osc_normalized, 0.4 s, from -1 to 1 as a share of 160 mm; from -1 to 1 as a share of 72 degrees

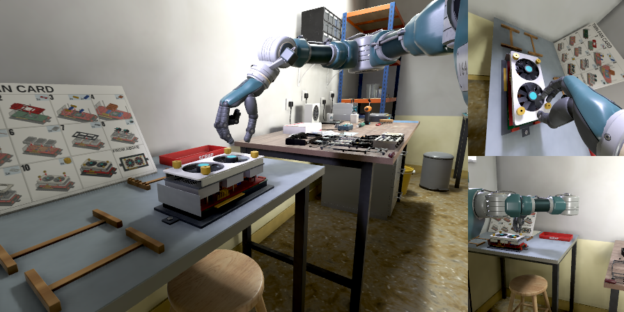R 483 -112 126, 0 0 -100, 72 69 0, 27, tips 15 26 124, 24 68 125, 6 68 125, -10 40 66, -21 39 59. Base. Camera 206 418 213, 47 -86 -22, -88 -48 -3

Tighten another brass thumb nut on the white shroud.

[-0.124, 0.021, -0.003, 0.000, -0.001, 0.210, 0.43, 0.000, 0.000, 0.000, 0.000, 0.000, 0.000, 0.000, 0.000, 0.000, 0.000, 0.000, 0.000, 0.000, 0.000, 0.000, 0.000, 0.000, 0.000]
